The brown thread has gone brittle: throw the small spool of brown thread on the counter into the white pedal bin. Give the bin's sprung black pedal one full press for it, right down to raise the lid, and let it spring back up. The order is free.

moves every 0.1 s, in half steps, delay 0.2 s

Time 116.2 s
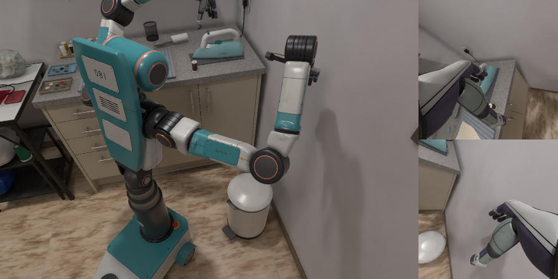C546 R567636431500600500556500583093t515490622i521603619m504605623r487605619l472601598e536651364 L493610521500600500444500417093t515510622i521397619m504395623r487394619l472398598e405595518

hold
R496516504499500501500 L495512509t500496500i500503501m500504500r500504500l500502501
R491540510495500506500 L487530521t500493500i500506502m500507500r500507500l500505503
R482566516493502510500 L479550538t500490500i500509503m500510500r500510500l500507504
R476584521493502510500 L473562548t500489500i500510503m500511500r500511500l500506503
R471596520492502512500 L467568554t500496500i500501500m500501500r500505500
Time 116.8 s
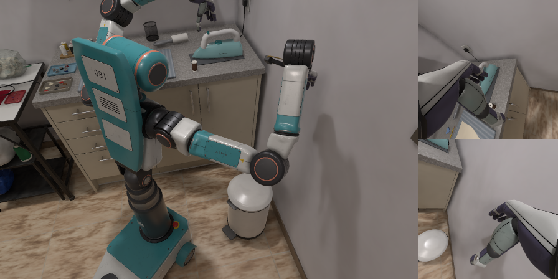C546 R565642433497600498556504583093t515490622i521603619m504605623r487605619l472601598e536654364 L491615524500600500444500417089t515505622i521401620m504400623r488400620l472402600e403596520

R470598516492502512500 L466572556t500487500i500506501m500504500r500505500l501505502e453536541
R470596513493504510500e486564495 L466572556501500501500t499500500i500502500m500502500r500501500l500501500
R467596510493504510500e479554487 L466572553t500498500i500504501m500505500r500503500l500503501
R465596506493502510500e475550480 L466572553t500499500i500505501m500501500l500502501
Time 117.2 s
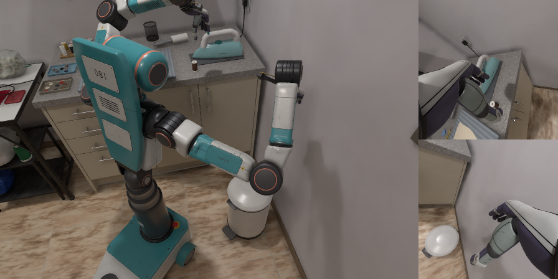C546 R559663437488599492556513582093t515490622i521603619m504605623r487605619l472601598e536669366 L485630536500600500444500417071t515494622i521408622m504406623r488408620l472408603e394604530

R466596505495502509500e469544472 L466572556t501482499i500513502m500505500r500502500
R465596500493504507500e466542472 L468570557t500501500i500501500m500502500l500496499
R462594498493504507500e465548479 L467568554t500501500i500499500m500501500l500498499
R464586498496504507500e465550485 L470564548501500501500t500509500i500494499l500501500
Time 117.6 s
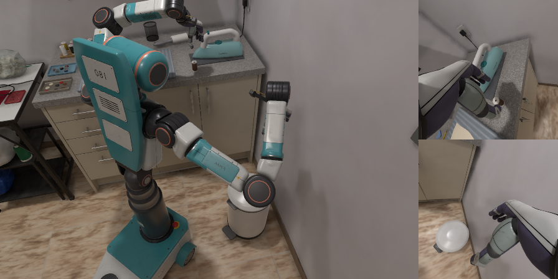C546 R551685438481597488557521579093t515490622i521603619m504605623r487605619l472601598e530680361 L477647548499600500444500417057t515486622i521417624m504411623r488410620l472410604e384614537

R471570496496504504500 L476552538
R481544494 L484532523
R491516498 L493512510t500501500
hold
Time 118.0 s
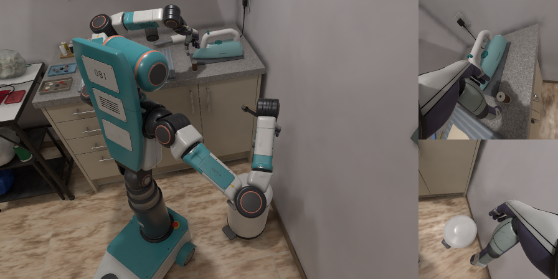C546 R544703437477596485559526576093t515490622i521603619m504605623r487605619l472601598e521691357 L471660558499600501444500417067t515493622i521412623m504411623r488411620l472410604e375623542

hold
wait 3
L500498497
hold
R500500500
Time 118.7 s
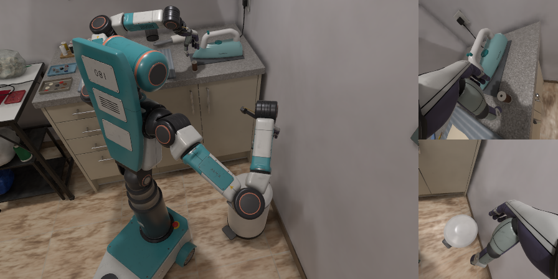C546 R544703437477596485559526577093t515490622i521603619m504605623r487605619l472601598e521691357 L471660559499600501444500417067t515494622i521412623m504411623r488411620l472410604e375623542

L500498500
hold
R496504499 L500502500t500498500i500501500m500502500r500501500l500495499
R487526496499502501500 L499522501t500495500i500504500m500505500r500504500l500498499
R478550494497504503500 L500542503t500495500r500504500l500499500
R470572492496504504500 L503558506i500505500m500505500r500504500
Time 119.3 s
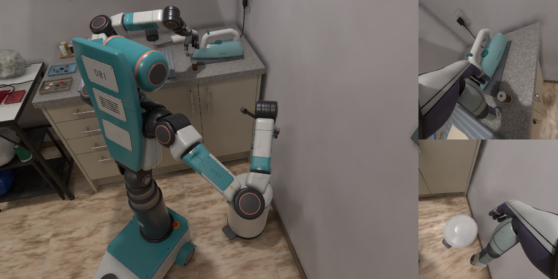C546 R543704437477596485559526576093t515490622i521603619m504605623r487605619l472601598e520693356 L471661558499600501444500417066t515493622i521413623m504412623r488411620l472408603e375624542

R463586488496504504500 L503564503t500498500i500505500m500505500r500504500l500499500
R458592484497504503500 L501560501i500505500m500505500r500504500l500502501e499522507
R458590484497506503500 L500548500t500499500i500505500m500505500r500505500l500504501e499514504
R458590481496506502500 L499534499t500498500i500505500m500505500r500505500
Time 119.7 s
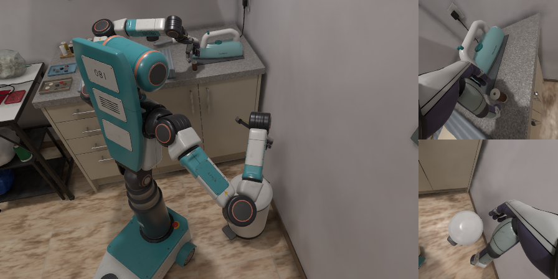C546 R537718435473595483560530574093t515490622i521603619m504605623r487605619l472601598e513699354 L472672559499600501444500417056t515489622i521418623m504417623r488416620l472408603e375629544

R458590481496506502500 L500524500t500497500i500505500m500505500r500505500l500503501
R456590480496506502500 L499514501t500497500i500505500m500505500r500505500l500499500
R458590478497506500500 Lt500497500i500505500m500505500r500505500
R456588477496506499500 Lt500497500i500505500m500505500r500505500l500501500
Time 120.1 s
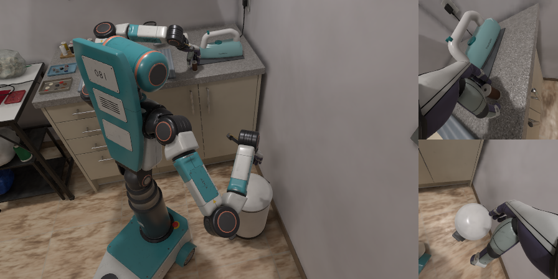C546 R528739431471594482563533570093t515490622i521603619m504605623r487605619l472602598e498707348 L472681559499600501444500417048t515487622i521424623m504424623r488421620l472412604e375632545

R456588477496506499500 L499498499t500497500i500505500m500505500r500506500l501503501
R458588475499506499500 Lt500496500i500505500m500505500r500506500
R456588474499506499500 Lt499496500i500505500m500505500r500506500l500501500
R456588474497506497500 Lt499495500i500506500m500505500r500506500l500503501
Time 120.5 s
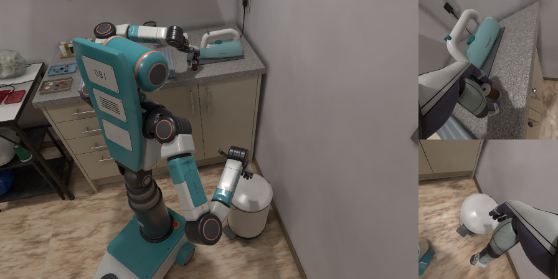C546 R517761426470593480566535566093t515490622i521603619m504605623r487605619l472602598e479711343 L472681559499600501444500417037t516483622i521431623m504431623r488429620l472413605e375632545

R456588474497506497500 Lt500495500i500506500m500505500r500506500
R456586471497508497500 Lt500494500i500506499m500505500r500506500l500501500
R456586471497508497500 L500494500t500494500i500505499m500505500r500506500l500502501
R458586472498508496500 L501478499t500498499i500501500m500501499r500506500l500504501
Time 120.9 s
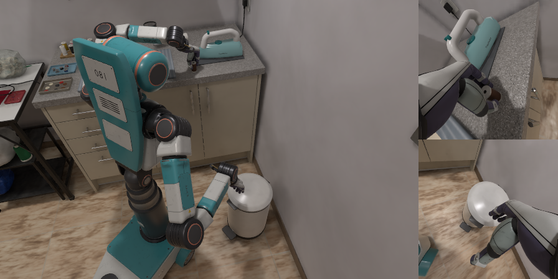C546 R507781420470593480570536562093t515490622i521603619m504605623r487605619l472602598e464713343 L472681559499600501444500417025t515478622i521437623m504437623r488436620l472416606e375632545

R458586472497506494500 L504460496t501489497i500504499m500502498l500507502
R456586471497506494500 L510444492t502481494i499508498m500504498l500510502
R456588471498508496500 L514438491t502477493i499511497m500507498l500511501
R457588470498508496500e457510521 L515446489t502479493i499512497m500507497l500511500e517470491
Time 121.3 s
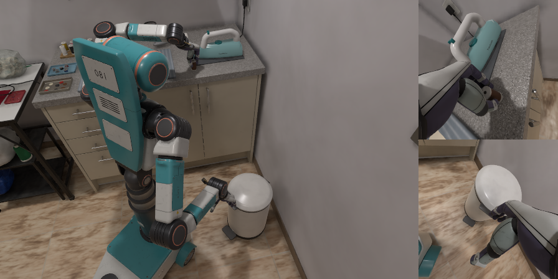C546 R499798414472594479574535558093t515490622i521603619m504605623r487605619l472602598e454714345 L472677559499600501444500417024t515477622i521438623m504437623r488442620l472420607e376630544

R460582472497508494500e478508515 L512458489i500513497m500509497r500501500l500511500
R465568476497506494500e493508510 L508478494l500511500
R474552482498504496500e500506506 L503494497l501509500
R485528489e503504503
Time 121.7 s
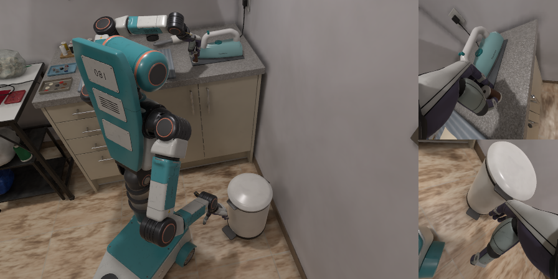C546 R490817408474594479578534552093t515490622i521603619m504605623r487605619l472602598e445717349 L475665557499600501444500417021t515474622i521439623m504437623r488443620l472434608e379624542

hold
hold
hold
hold
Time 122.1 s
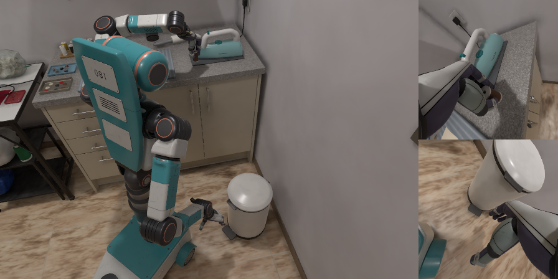C546 R486824405475594479580533551093t515490622i521603619m504605623r487605619l472602598e446717350 L476665557499600501444500417021t515475622i522440622m503438623r488444620l473442608e379624542

L510512480500498497500
L522526455501496496500
L532534435504494496500
L537538423504494493500e547496496
L537542417504494493500e558496493
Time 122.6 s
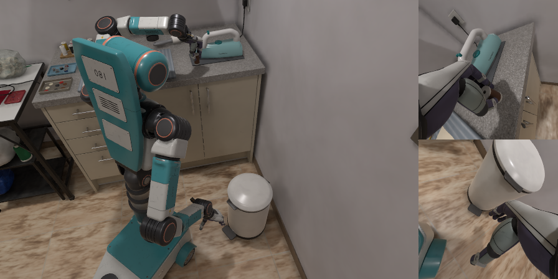C546 R486824405475594479580533551093t515490622i521603619m504605623r487605619l472602598e446717350 L479668550501600502446502416021t515475622i522440622m503438623r488444620l473442608e384625542

L537546417504492493500e562504494
L535550419501492493500e567506491
L533554419501494493500
L530554419501494493500
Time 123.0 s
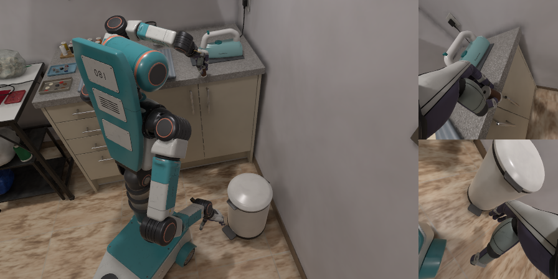C546 R486824405475594479580533551093t515490622i521603619m504605623r487605619l472602598e446717350 L487678532506600505451507413021t515475622i522440622m503438623r488444620l473443608e397625541

L528560421498494493500
L526560424498494493500
L520562424497494494500e574528475
L519564425497494494500
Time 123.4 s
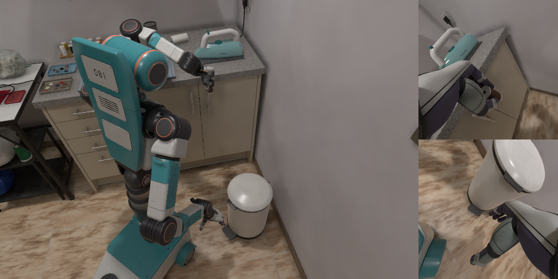C546 R486824405475594479580533551093t515490622i521603619m504605623r487605619l472602598e446717350 L493689517511599505455510411021t515475622i522440622m503438623r488444620l473443608e410629538

L517566427497496494500
L515568427496496496500
L510570429496496496500
L508570429496496496500t501480493i498511497m501509496e556566467
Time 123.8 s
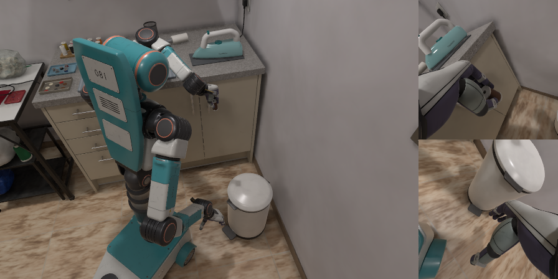C546 R486824405475594479580533551093t515490622i521603619m504605623r487605619l472602598e446717350 L498706498515599504460509409021t515475622i522440622m503438623r488444620l473443608e429640531

L506572430496496496500e545600471
L503574430493498496500e530632473
L502574432493498496500e518636471
L498574434493498496500e508636461
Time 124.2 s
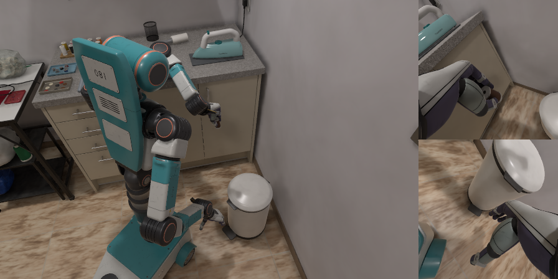C546 R486824405475594479580533551093t515490622i521603619m504605623r487605619l472602598e446717350 L500720485517598501463508408021t515475622i521440622m504438623r488444620l473443608e438653526

L496574432491498498500e499634453
L494574432491498498500e489628447
L492572434491498498500e479618443
L491562444493500496500e475600448
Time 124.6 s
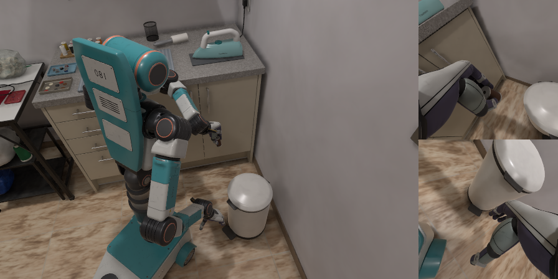C546 R486824405475594479580533551093t515490622i521603619m504605623r487605619l472602598e446717350 L500738467519598495464502407021t515475622i520440622m504438623r488444620l473443608e439690515

L491546457494500497500e475578456
L495524476e483542474
L498506493
hold
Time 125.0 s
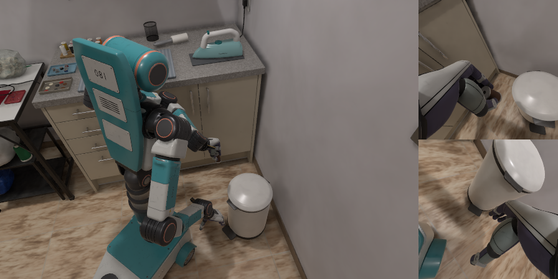C546 R486824405475594479580533551093t515490622i521603619m504605623r487605619l472602598e446718350 L498750457521597490465498406021t515475622i520440622m504438623r488444620l473443608e435705506

hold
L500500500
hold
R500502500 L500502500e496512496
R499510499e494510503 L499510499e484542488
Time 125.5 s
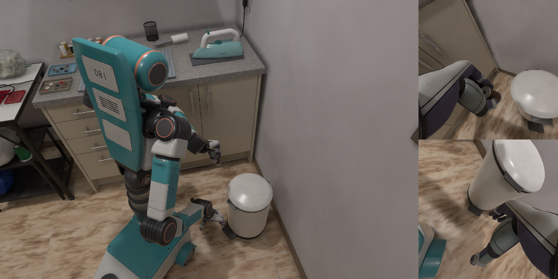C546 R486824405475594479580533551093t515490622i521603619m504605623r487605619l472602598e446717350 L498751456521597490465498406021t515475622i520440622m504438623r488444620l473443608e434707505

R499522499e490520508 L499524499e475570480
R499532499499500501500e491530510 L500534500e473586476
R500542497e492536512 L500544500500500500500e475590474
R499550499e495542514 L499552499e474590472
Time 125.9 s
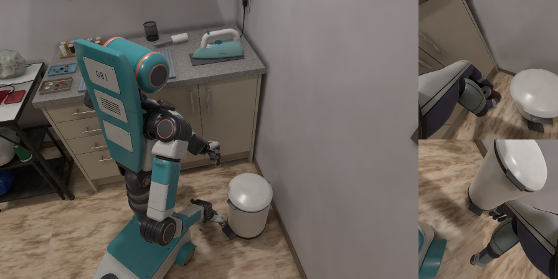C546 R486827405475594479580533551093t515490622i521603619m504605623r487605619l472602598e444720351 L498754456521597490465498406021t515475622i520440622m504438623r488444620l473443608e431715503

R499548499e495540514 L500550500500500500500e477582474
R501542499e496536510 L500542500e485572478
R501540499e498534509 L500538500e489566482
R500540500e498534509 L500540500e489564482
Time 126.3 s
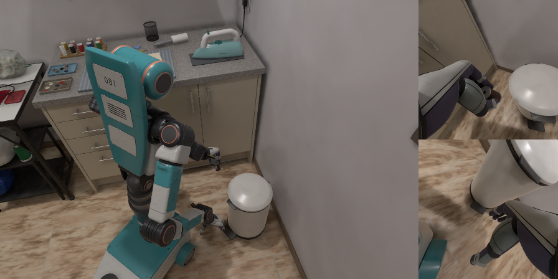C546 R485837405474594478579534551093t515490622i521603619m504605623r487605619l472602598e443728353 L498765456520597489465497406021t515475622i520440622m504438623r488444620l473443608e425734497

R499538501e498534509 L499538499e491562481
R499538499e498534509 L499538499e489562479
R499536499e499532507 L500536497e489562477
R500538500e499532507 L501538499e487562475
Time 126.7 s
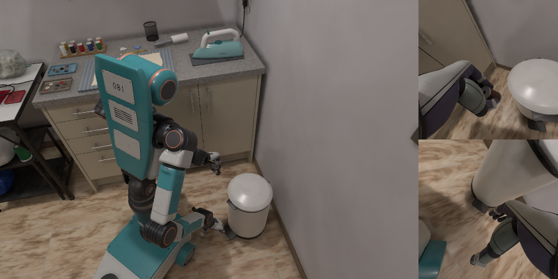C546 R485848405474594478579534551093t515490622i521603619m504605623r487605619l472602598e443738356 L498775456520597489465497406021t515475622i520440622m504438623r488444620l473443608e422752492

R501538501e499534510 L500538500e487560475
R500538500e499534510 L500538500e487558475
R500536500e500532508 L500536500e489556477
R500538500e499534510 L500538500e487556475
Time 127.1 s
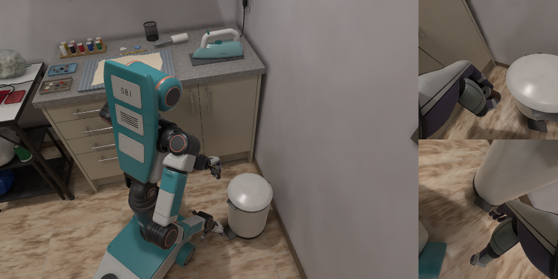C546 R485855404474594478579534551093t515490622i521603619m504605623r487605619l472602598e443743357 L498782456520597489465497406021t515475622i520440622m504438623r488444620l473443608e420762488

R501538501e499534510 L500538500e486556471
R500538503e499534510 L500538500e483556465
R500536503e499532510 L500534500e482554460
R503528503e496528507 L500526500e485550457
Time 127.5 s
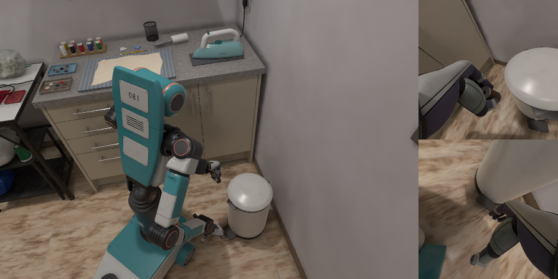C546 R486864404474594478579534551093t515490622i521603619m504605623r487605619l472602598e443751359 L498791456520597489465497406021t515475622i520440622m504438623r488444620l473443608e417775482

R503518503501500499500e495520506 L500516500501500499500e481536453
R502506504 Le481516459
L500500500
L500500500
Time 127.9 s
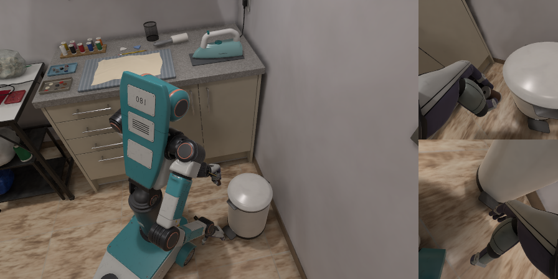C546 R486870405474594478580533551093t515490622i521603619m504605623r487605619l472602598e442757361 L498797456521597489465497406021t515475622i520440622m504438623r488444620l473443608e413785473

hold
hold
R512510514e519514503
R524522530e540526506
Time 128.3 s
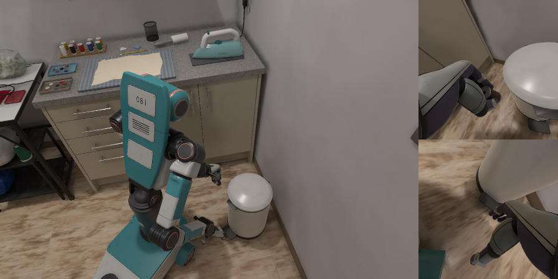C546 R486870406475594479580533551093t515490622i521603619m504605623r487605619l472602598e442757361 L498797456521597490465498406021t515475622i520440622m504438623r488444620l473443608e412786470

R535530542e559538513
R541534547e567540518
R539536546e565540524
R532536537e545534527 Lt501479494
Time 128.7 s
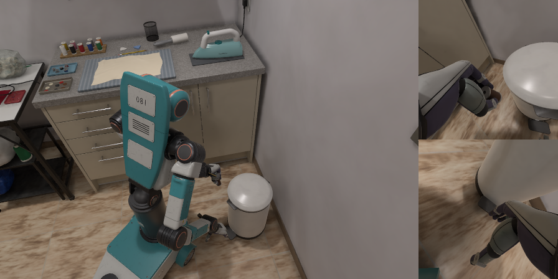C546 R492875413475594479580533551093t515490622i521603619m504605623r487605619l472602598e449762363 L498797456521597490465498406021t515475622i520440622m504438623r488444620l473443608e412786470

R518534522
R506532508
R499530501
R500526500
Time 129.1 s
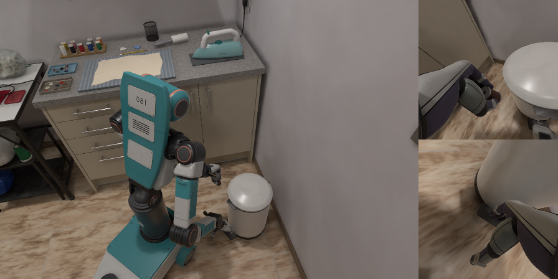C546 R498883419475594478580533551093t515490622i521603619m504605623r487605619l472602598e460770369 L498797456521597490465498406021t514475622i520440622m504438623r488444620l473443608e412786470

R499522499
R497524497
R494532495m500504500
R493536493m500507500
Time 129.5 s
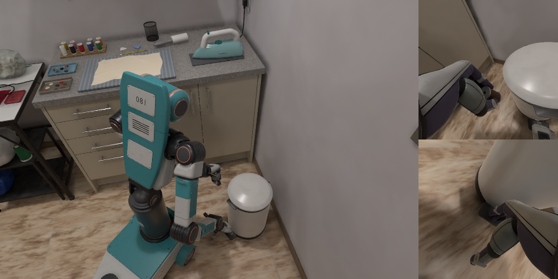C546 R498887420476595479580531551093t515490622i521603619m504601623r487605619l472602598e460772372 L498797456521597490465498406021t514475622i520440622m504438623r488444620l473443608e412786470

R491538495m500509500
R491538495m500510500
Rm500511499
R494518495m500511499
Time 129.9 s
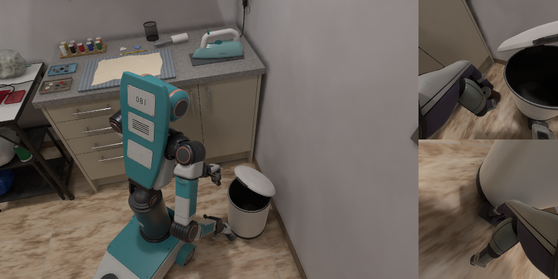C546 R498893420478596480581529552093t515490622i521603619m504600623r487605619l472602598e460775377 L498797456521597490465498406021t514475622i520440622m504438623r488444620l473443608e412786470

Rm500509499
Rm500509499
L501500501
R497512497m500510498 L513504509501504496500e504500522
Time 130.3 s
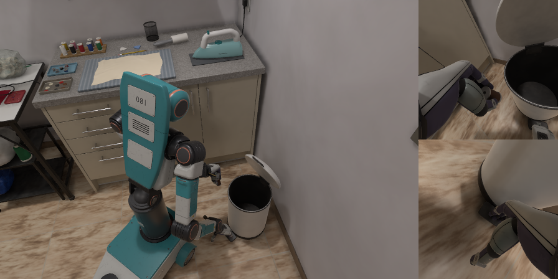C546 R498894420477595480580530551093t515490622i521603619m504603624r487605619l472602598e460776377 L498797456521597490465498406021t514475622i520440622m504438623r488444620l473443608e412786470

R497516497 L529510518500512492500e511500550
Rm500511497 L549518517499520489500e525494571
Rm499513497 L567522509501524487500e539484579
Rm499514497 L578520495499524489500e558472573
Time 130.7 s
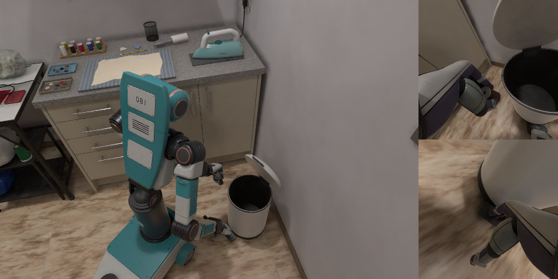C546 R498894420478595480581529551093t515490622i521603619m504602624r487605619l472602598e460776377 L504799459525596488457500410021t514476622i520440622m504438623r488444620l473443608e415785479

L583518480498524490500e564466552
Rm499514497 L580514468498522490500t503478493i500510497e558470517
Rm499515497 L577508459498520493500e550476489
L565506461498516496500e543482479
